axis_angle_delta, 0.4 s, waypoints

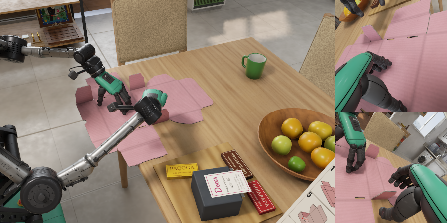R 589 -153 860, 19 30 -94, 47 81 35, 56, tips 15 11 125, 21 82 126, 4 82 125, -12 83 122, -28 85 109. L 507 22 772, -2 -2 -100, -65 76 -1, 94, tips 15 8 124, 21 -102 126, 4 -101 125, -12 -102 122, -28 -99 105. Base. Camera 254 -929 1591, 35 67 -65, 90 -43 3

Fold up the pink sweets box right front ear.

right position: -9.1 -3.3 -2.4; rotation: 0.90 -0.42 0.07 7.7; gripper: 5.6; thumb: 0.0 0.0 0.0; index: 0.0 0.0 -0.1; middle: 0.0 0.0 -0.1; ring: 0.0 0.0 0.0; little: 0.0 0.0 0.0
left position: -0.1 0.1 -0.9; rotation: 0.54 0.84 -0.04 2.0; gripper: 9.6; thumb: 0.1 0.1 -0.1; index: 0.0 0.0 0.0; middle: 0.0 -0.7 0.0; ring: 0.0 0.1 0.0; little: 0.0 -0.2 -0.1
base: 0.0 0.0 0.0
